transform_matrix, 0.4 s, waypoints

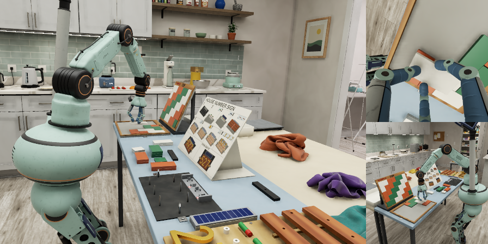R 345 411 878, -14 1 -99, 99 -9 -14, 37, tips 0 -21 143, 28 8 146, -28 9 146. Base. Camera -75 -1190 1232, 41 89 -21, 91 -41 3
matrix: 0.090 0.986 -0.140 0.345 0.996 -0.089 0.010 0.411 -0.003 -0.141 -0.990 0.878; gripper: 0.037; thumb: 0.000 -0.021 0.143; index: 0.028 0.008 0.146; middle: -0.028 0.009 0.146
base: 0.000 0.000 0.000

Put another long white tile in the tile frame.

matrix: 0.097 0.986 -0.136 0.343 0.995 -0.095 0.023 0.455 0.010 -0.138 -0.990 0.852; gripper: 0.022; index: 0.009 0.005 0.140; middle: -0.010 0.005 0.140
